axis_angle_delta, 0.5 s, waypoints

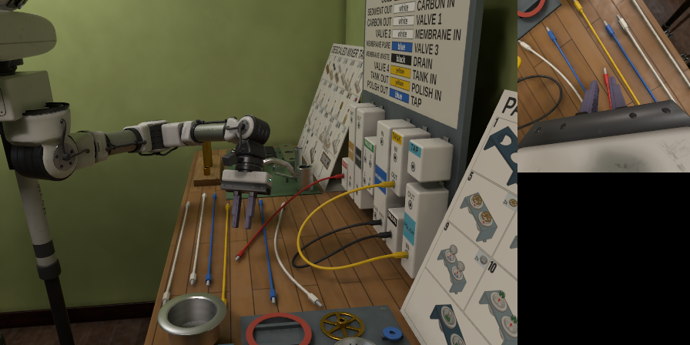R 661 -24 79, -18 -46 -87, -93 36 0, 20. Base. Camera 659 -950 505, 5 95 -31, 100 -6 -4

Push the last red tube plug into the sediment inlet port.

position: -0.7 -1.1 -6.6; rotation: -0.13 0.13 -0.98 1.5
base: 0.0 0.0 0.0
